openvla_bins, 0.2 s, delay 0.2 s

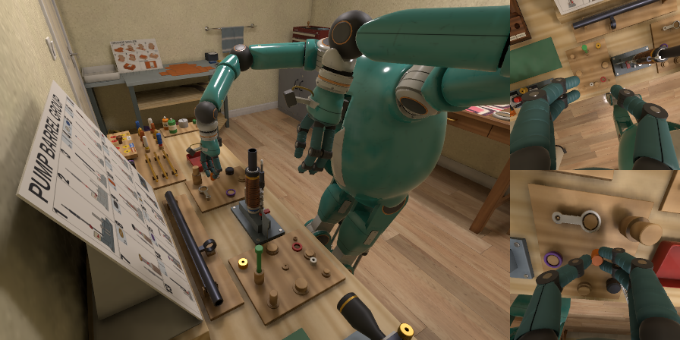R -155 14 999, 1 84 54, -62 -42 66, 9, tips 0 -13 144, 12 13 146, -12 14 146. L 100 -23 558, -24 84 49, -15 -53 83, 45, tips 0 32 146, 12 -30 147, -12 -30 146. Base. Camera 617, -1 -84 -54

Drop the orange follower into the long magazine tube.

141 112 96 128 128 127 0 128 128 128 128 128 128 128 128 128 128 128 128 128 128 128 91 128 128 128 128 128 128 128 128 128 128 128 128
